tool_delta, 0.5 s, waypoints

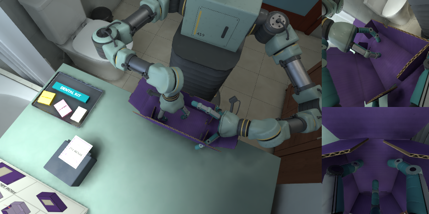R 82 723 285, 16 98 -8, 81 -9 58, 64, tips 0 -40 147, 35 20 146, -34 20 147. L 173 673 247, -80 47 37, 57 44 69, 142, tips 0 107 128, 93 -54 131, -97 -55 128. Base. Camera 745, 4 92 40, 100 -4 0

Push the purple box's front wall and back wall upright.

R502499511500499500511t500498501i512506503m500500500 L501496498501502501500t500496503i492505506m508504507
